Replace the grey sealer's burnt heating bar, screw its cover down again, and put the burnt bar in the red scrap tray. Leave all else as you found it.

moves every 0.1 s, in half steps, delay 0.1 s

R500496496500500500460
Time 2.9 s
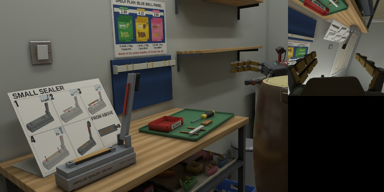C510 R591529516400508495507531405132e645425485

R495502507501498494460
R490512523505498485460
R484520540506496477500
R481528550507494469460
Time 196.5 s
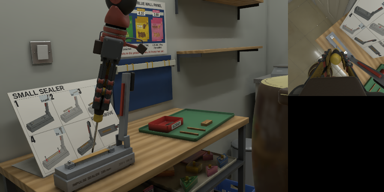C510 R464531438474596507485488598031e550386413

R418494502495478470500
R434502506493476473500
R462502504496454482500
R488498501499422494500
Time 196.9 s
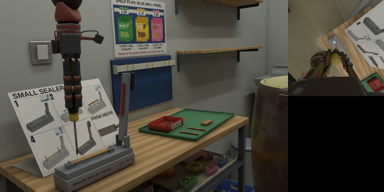C510 R445530438498600500467499595031e531399416

R504492500500404502500
R508492497498400504500
R504496498498400502500
R500498500500400500500
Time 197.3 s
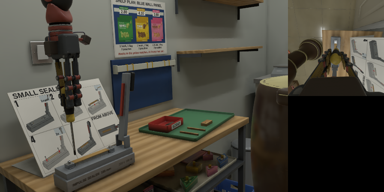C510 R444530438500600500417500556031e529401416

R498498500500400500500
R502496500500400502500
R504496500498400502500
R506494497498404502500
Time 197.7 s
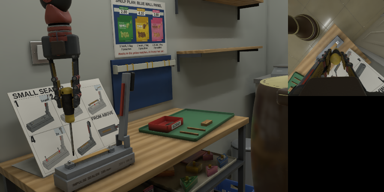C510 R443531438500600500401500486031e528401416

R504494498500434500500
R502496500500472500500
R502496500500494500500
hold
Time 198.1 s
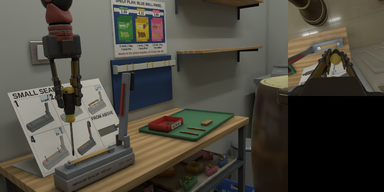C510 R443530438500600500419500441031e528401416

hold
hold
hold
R506494499
hold
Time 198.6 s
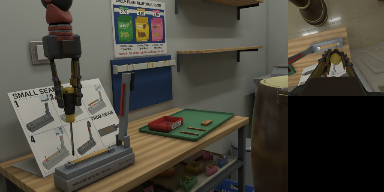C510 R444530438500600500419500441031e528401416

hold
hold
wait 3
R496496484500514500500
R491498471500530500500
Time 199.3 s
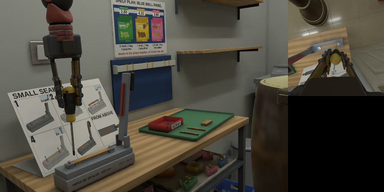C510 R444530439500600500419500441031e529401416

R489502471502538500500
R494504480500538500500
R499502490500546500500
R502498496500554502500
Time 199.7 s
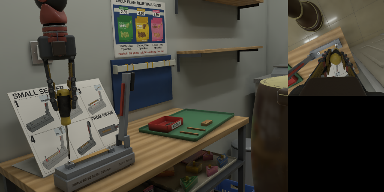C510 R441531433500600500407501463031e527402414

R504496498500556502500
R504498498500554500500
R502504498500534500500
R502510498502518500500
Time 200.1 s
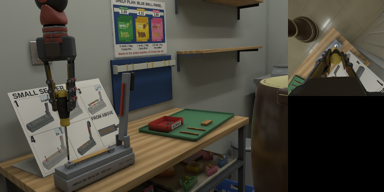C510 R441532433500600500400500502031e527402414

R502506498502544500500
R502504498502582500500
R500502500500600500500
R500502500500604500500
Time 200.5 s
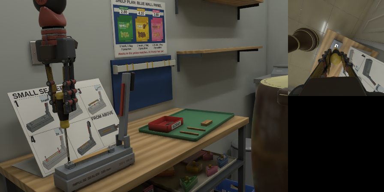C510 R441533433500600500407500537031e526403414

R500502500502606500500
R502502500502606502500
R502502500502604502500
R502502502502604502500
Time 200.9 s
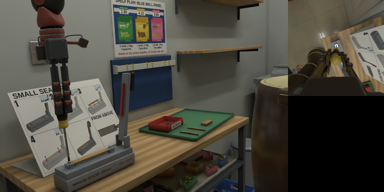C510 R440533433501600500460500592031e525404414

R502502502502606500500
R502502502502606500500
R504502502502606500500
R504502504502604502500
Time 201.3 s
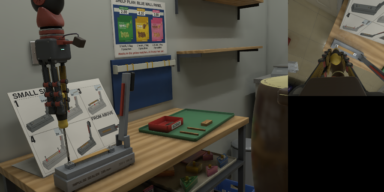C510 R439533433501600500535500594031e525405414

R506502503502604502500
R506502503502606500500
R506502501502606500500
R506502501502604500500
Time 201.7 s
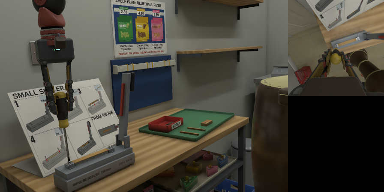C510 R440533434500600500591500542031e525404415

R506502501502604500500
R508502501502606500500
R508502499502606500500
R508502499502604500500
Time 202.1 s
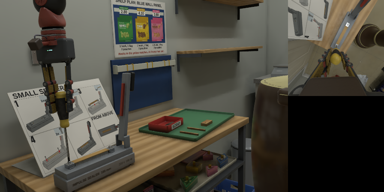C510 R440533434500600499594500466031e525404415

R508502497502604500500
R508502497502606500500
R508502497502606500500
R508502497502598500500
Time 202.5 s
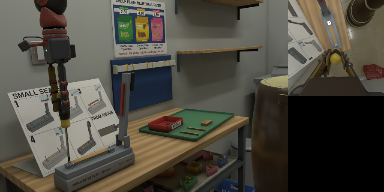C510 R441533434500600500544500410031e526404415

R506502497502562500500
hold
R504502500500504500500
hold
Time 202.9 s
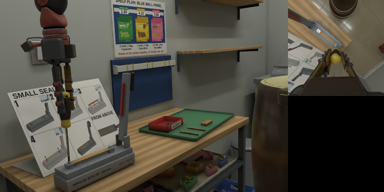C510 R441533434500600500498500400031e526404415

hold
R506498497
R506494497500490500500
R504492498500452500500
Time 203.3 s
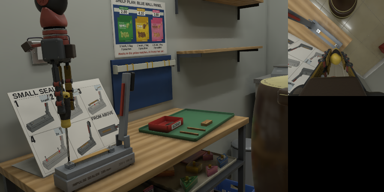C510 R441533434500600500497500400031e526404415

R502492500500412500500
R502492500498392500500
R500494500498388500500
R500494498498386500500
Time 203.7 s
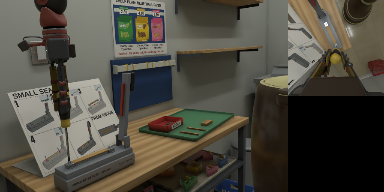C510 R441533434500600500549500413031e526403415

R500496498500388500500
R500496498500388500500
R500496498498388500500
R502496498498388500500
